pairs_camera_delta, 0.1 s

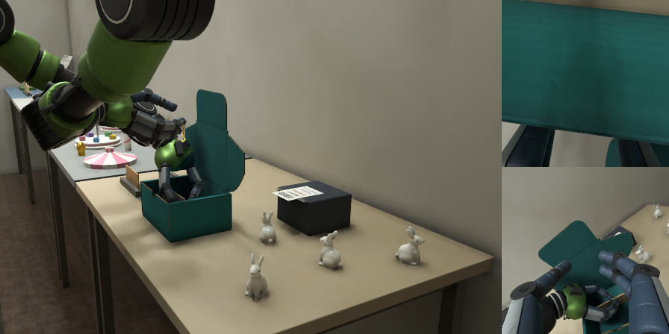R -152 -99 925, 83 10 54, 32 71 -63, 40, tips 0 -29 145, 12 28 146, -12 28 146. L -143 81 1029, 25 90 -36, 88 -6 47, 0, tips 0 8 145, 12 -7 147, -12 -7 146. Base. Camera 382, 0 -97 -25

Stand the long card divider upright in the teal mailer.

R: position x=+17 y=-11 z=-2 grip=+1 thumb thumb_x=+0 thumb_y=+0 thumb_z=+0 index index_x=+0 index_y=+0 index_z=+0 middle middle_x=+0 middle_y=+0 middle_z=+0 | L: position x=-1 y=+2 z=+0 rotation rx=+0.0 ry=+0.0 rz=+0.1 grip=+1 thumb thumb_x=+0 thumb_y=+1 thumb_z=+0 index index_x=+0 index_y=+1 index_z=+0 middle middle_x=+0 middle_y=+1 middle_z=+0 | base forward=+0 left=+0 turn_left=+0.0
